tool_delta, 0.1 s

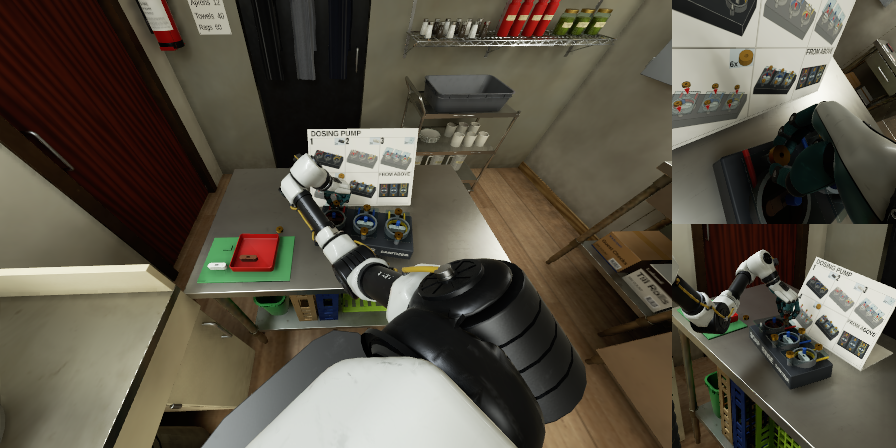R 1 577 583, 0 100 0, 84 0 55, 18, tips 15 31 124, 24 64 124, 7 64 124, -10 40 62, -21 39 56. Base. Head -40 50. Camera 682, 0 77 64, 100 0 0

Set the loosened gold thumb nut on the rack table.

R501502500500500474485t503526491i498489497m499488496r500500497l500500498 B500500500
